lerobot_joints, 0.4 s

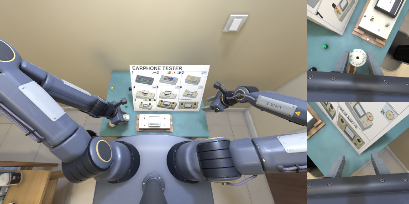R joints 84 38 61 125 127 -32 -44, 356 -301 904, 24 34 -91, 81 -58 0, 59. L joints 21 35 9 142 35 -5 60, 295 158 866, 13 -35 -93, -94 -35 0, 40. Torso joints 570. Base. Head 0 63. Camera 34 -1 1563, 45 0 -89, 0 -100 0
{"right_j1.pos": 84.3, "right_j2.pos": 38.4, "right_j3.pos": 61.4, "right_j4.pos": 125.5, "right_j5.pos": 127.0, "right_j6.pos": -31.8, "right_j7.pos": -44.2, "right_grip.pos": 53, "left_j1.pos": 21.2, "left_j2.pos": 34.9, "left_j3.pos": 8.8, "left_j4.pos": 142.1, "left_j5.pos": 34.8, "left_j6.pos": -4.8, "left_j7.pos": 60.0, "left_grip.pos": 36, "t1.pos": 569.7, "forward.pos": 0.0, "left.pos": 0.0, "turn_left.pos": 0.0, "pan.pos": 0.0, "tilt.pos": 63.0}

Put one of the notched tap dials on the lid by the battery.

{"right_j1.pos": 84.4, "right_j2.pos": 38.4, "right_j3.pos": 61.4, "right_j4.pos": 125.5, "right_j5.pos": 127.1, "right_j6.pos": -31.8, "right_j7.pos": -44.2, "right_grip.pos": 53, "left_j1.pos": 6.1, "left_j2.pos": 46.3, "left_j3.pos": 23.3, "left_j4.pos": 142.3, "left_j5.pos": 50.4, "left_j6.pos": -26.1, "left_j7.pos": 79.2, "left_grip.pos": 1, "t1.pos": 569.6, "forward.pos": 0.0, "left.pos": 0.0, "turn_left.pos": 0.0, "pan.pos": 0.0, "tilt.pos": 63.0}
